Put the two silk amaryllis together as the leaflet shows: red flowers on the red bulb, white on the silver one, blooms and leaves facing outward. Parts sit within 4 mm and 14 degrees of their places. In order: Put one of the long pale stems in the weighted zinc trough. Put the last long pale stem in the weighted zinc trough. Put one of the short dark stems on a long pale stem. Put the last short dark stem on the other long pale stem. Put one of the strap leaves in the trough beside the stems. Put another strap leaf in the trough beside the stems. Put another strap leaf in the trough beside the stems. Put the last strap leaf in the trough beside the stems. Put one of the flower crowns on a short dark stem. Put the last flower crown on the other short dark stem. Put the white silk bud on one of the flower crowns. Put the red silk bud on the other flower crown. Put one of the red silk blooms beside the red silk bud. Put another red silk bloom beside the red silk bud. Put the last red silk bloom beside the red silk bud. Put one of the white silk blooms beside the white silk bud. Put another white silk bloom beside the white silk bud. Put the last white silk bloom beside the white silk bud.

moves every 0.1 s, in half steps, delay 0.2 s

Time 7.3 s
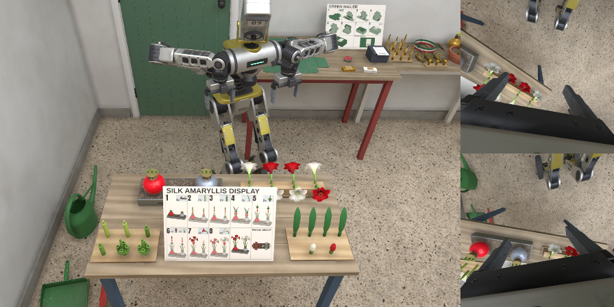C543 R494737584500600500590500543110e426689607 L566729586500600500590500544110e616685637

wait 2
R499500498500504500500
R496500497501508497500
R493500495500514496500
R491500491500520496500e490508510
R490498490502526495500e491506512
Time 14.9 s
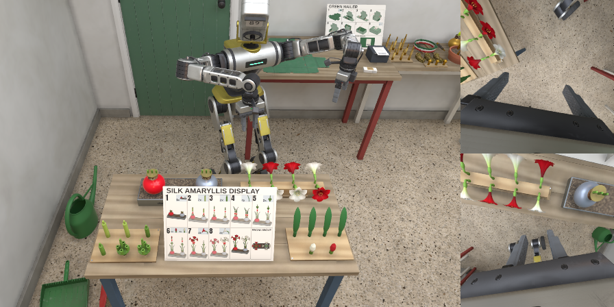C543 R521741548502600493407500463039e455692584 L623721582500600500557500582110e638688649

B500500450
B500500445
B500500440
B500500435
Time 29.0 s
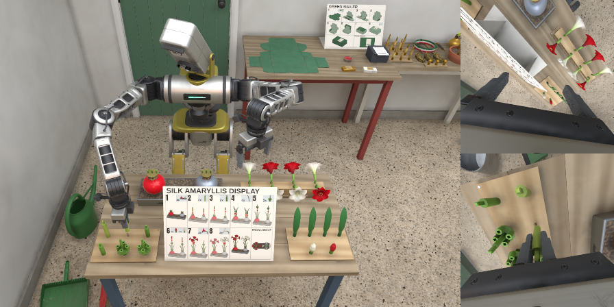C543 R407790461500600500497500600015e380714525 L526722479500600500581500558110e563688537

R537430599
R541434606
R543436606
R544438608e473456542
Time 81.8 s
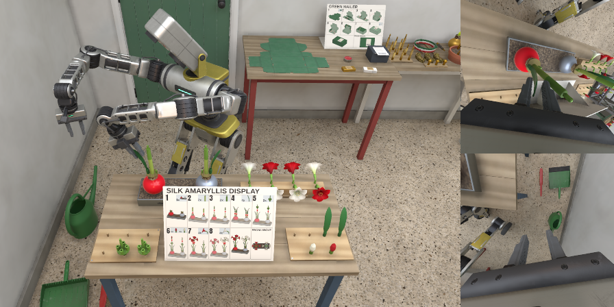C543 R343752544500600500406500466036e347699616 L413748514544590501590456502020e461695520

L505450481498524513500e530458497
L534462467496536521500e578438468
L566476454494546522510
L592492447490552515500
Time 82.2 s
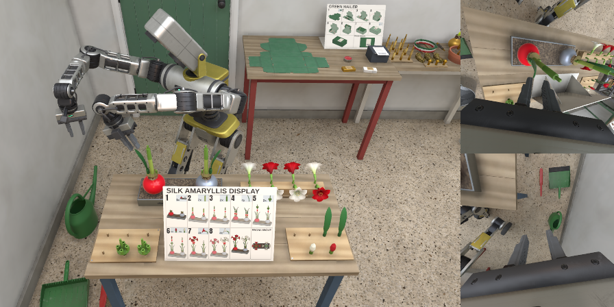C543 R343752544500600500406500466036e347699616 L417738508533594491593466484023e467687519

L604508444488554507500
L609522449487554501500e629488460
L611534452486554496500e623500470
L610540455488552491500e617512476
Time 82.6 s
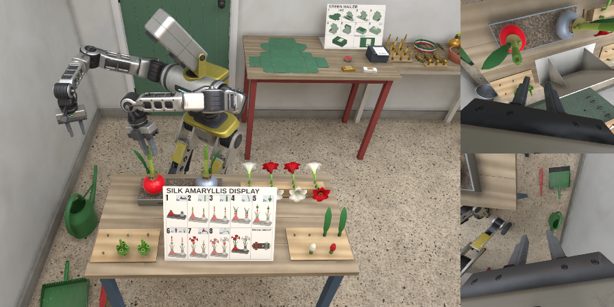C543 R343752544500600500406500466036e347699616 L439741497521594471581467452030e495681509

L604542460491550484500e605520483
L597538469499548478500e585524489
L579530477502542476500e566520495
L550518486503532480500
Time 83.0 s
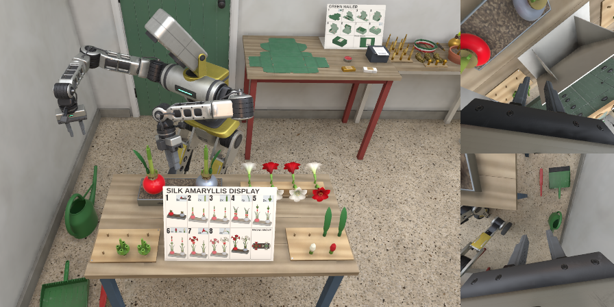C543 R343752544500600500406500466036e347699616 L460749489519590461554457428030e518685505

L524510494502520487500
L511504499503508494500
hold
L500500500500500500500
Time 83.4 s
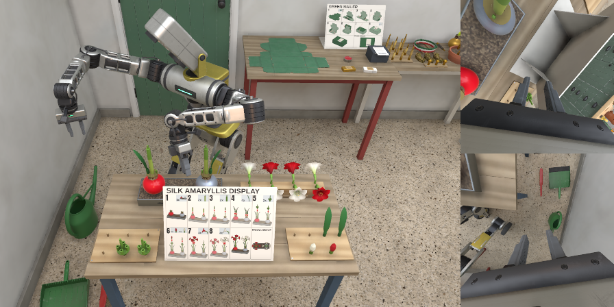C543 R343752544500600500406500466036e347699616 L465751488521589460541455421030e524687505

hold
hold
B501500503
B502500511
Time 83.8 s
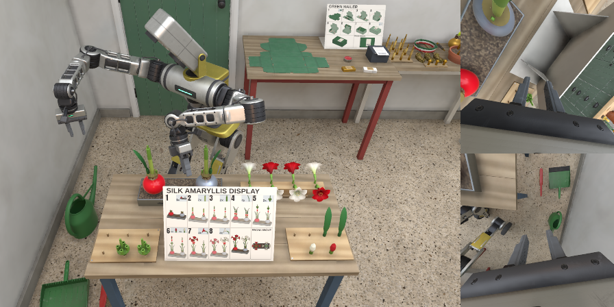C543 R343752544500600500406500466036e347699616 L465751488520589460541455421030e524687505

B505500524
R501500497 B508500538
L502500499 B511501550
R503500496 B512501560
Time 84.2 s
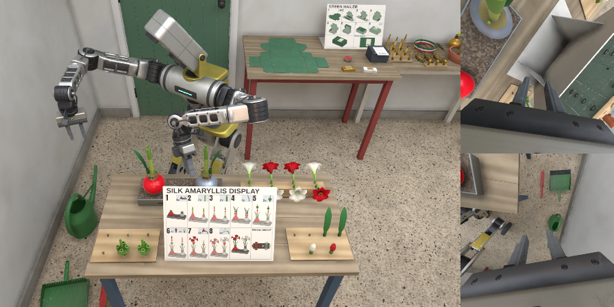C543 R347752534500600500408500460036e346699607 L472751486523589461546455424030e530687507

B514501568
L502500499 B515501573
B516501576
L502500499500498500500 B516501577
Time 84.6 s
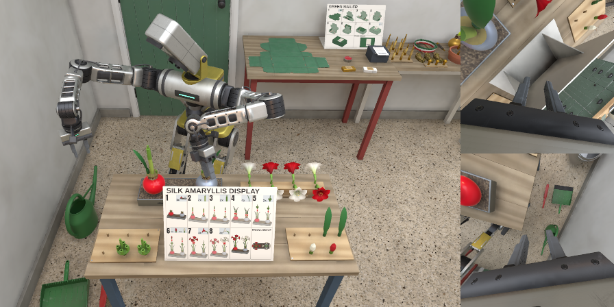C543 R361752506500600500418500443036e347699577 L494751484530589466560455434030e547687515

B515501574
B514501569
B513501562
L498500501 B511500553
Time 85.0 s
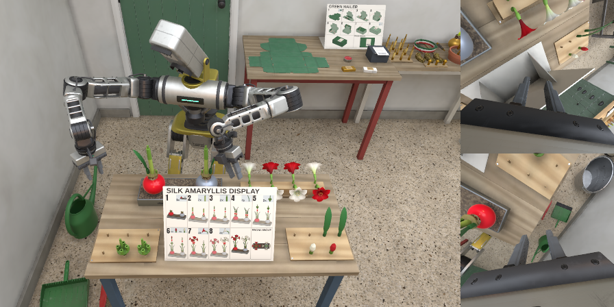C543 R386752476500600500434500425036e354699545 L520751486537589475574455451030e563687528

B508500541
R498500501 B505500528
R497500502 B503500514
R497500502 L497500499500502500500
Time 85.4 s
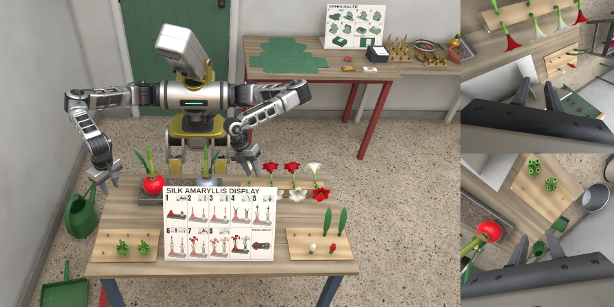C543 R399752465500600500443500418036e361699527 L531751490540589479579455459030e570687537

hold
hold
hold
hold
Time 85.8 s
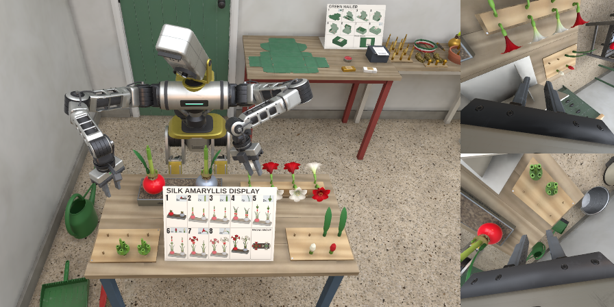C543 R400752465500600500443500418036e361699526 L532751490540589479579455459030e570687537

L502500499500502500500
L512504498500510500500
L528508493500518500500
L555516488500528500500
L582524482499536498500
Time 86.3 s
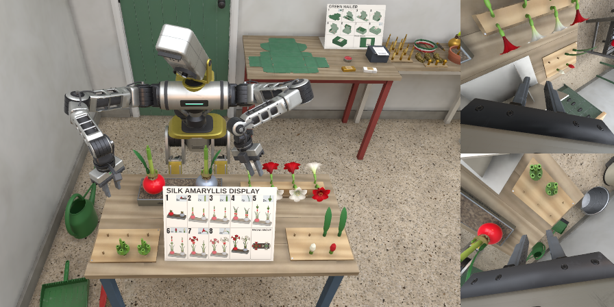C543 R400752465500600500443500418036e361699526 L534752489538589476576455453030e573688540

L600532478500540500500
L608534476500542500500
L614534475499540498500
L614534475499540498500e547582579
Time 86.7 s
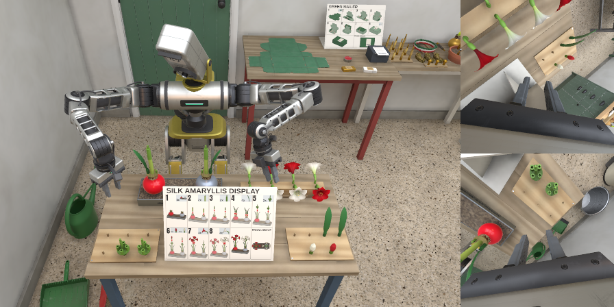C543 R400752465500600500443500418036e361699526 L557759484529589465557455432030e588701554

L614536475497542499500e532574569
L615536477499542498500
L613536476499542498500
L610536475497540499500
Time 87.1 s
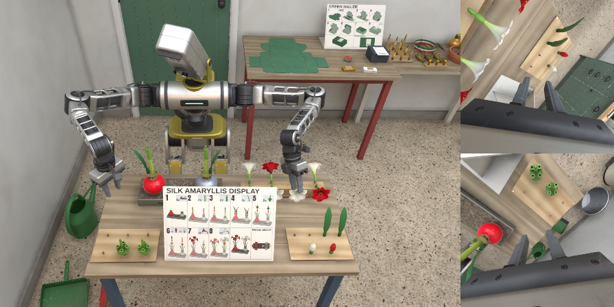C543 R400752465500600500443500418036e361699526 L582767479517589458535454418030e595715570

L601534476497540499500
L586532477497538499500
L560526480497532499500
L535518485499524498500
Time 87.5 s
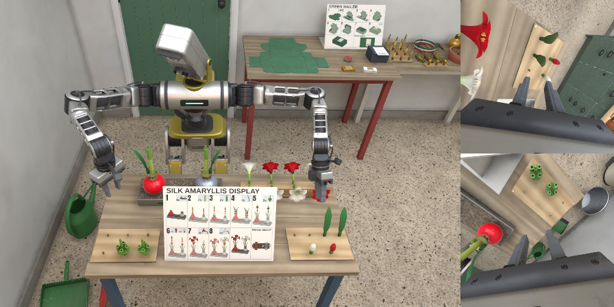C543 R400752465500600500443500418036e361699526 L602774475505588453511453412030e596718573

L515508489499514498500
hold
L500500500
hold
